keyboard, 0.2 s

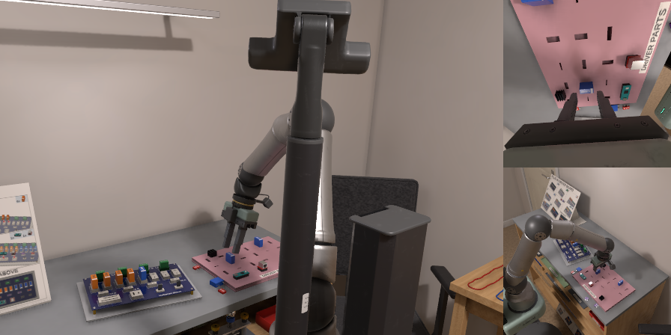R -34 563 1252, -22 96 -17, 62 0 -78, 37. Base. Camera 625, 1 25 97, 100 -4 0

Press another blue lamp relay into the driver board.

> f6
